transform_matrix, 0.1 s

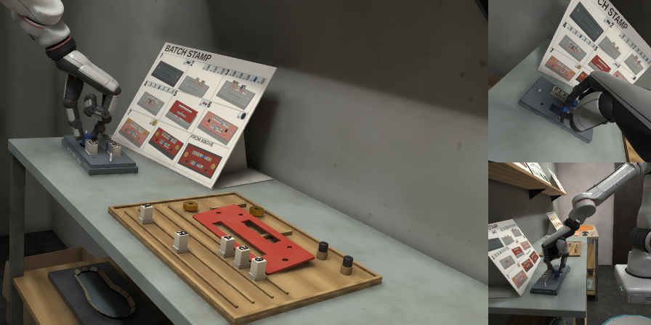R 480 171 61, -5 -1 -100, 99 -10 -5, 0, tips 30 49 177, 30 83 178, 7 58 91, -14 53 83, -30 53 77. Base. Camera 15 -1037 388, 58 76 -27, 81 -58 12
matrix: 0.097 0.994 -0.051 0.480 0.995 -0.098 -0.007 0.171 -0.012 -0.050 -0.999 0.061; gripper: 0.000; thumb: 0.030 0.049 0.177; index: 0.030 0.083 0.178; middle: 0.007 0.058 0.091; ring: -0.014 0.053 0.083; little: -0.030 0.053 0.077
base: 0.000 0.000 0.000

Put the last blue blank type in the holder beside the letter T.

matrix: 0.104 0.993 -0.058 0.480 0.994 -0.105 -0.015 0.168 -0.021 -0.056 -0.998 0.056; thumb: 0.029 0.054 0.176; index: 0.030 0.078 0.176; ring: -0.014 0.054 0.083; little: -0.029 0.053 0.078
